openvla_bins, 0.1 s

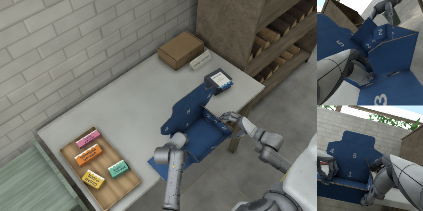R 340 111 1501, -71 17 69, -37 -91 -16, 96, tips 9 -5 134, 24 107 136, 7 107 135, -11 108 131. L 119 201 1528, 11 29 95, -55 82 -18, 0, tips 19 -49 131, 25 -64 136, 6 -62 133, -11 -58 131. Base. Camera 2173, -4 -59 -81

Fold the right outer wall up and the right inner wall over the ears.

125 126 129 127 132 123 236 128 128 128 128 128 128 128 128 128 128 128 128 128 128 128 128 128 128 0 128 128 128 128 128 128 128 128 128 128 128 128 128 128 128
